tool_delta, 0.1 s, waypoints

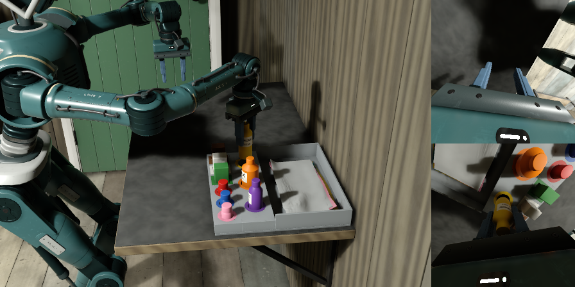R 61 672 1193, -1 100 0, -66 -1 -75, 37. L -151 603 1474, 0 100 0, -99 0 -15, 49. Base. Camera 1608, -2 50 87, 100 3 0

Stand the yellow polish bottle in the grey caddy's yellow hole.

R500500503500501499496 L501500500501501500500 B500500500
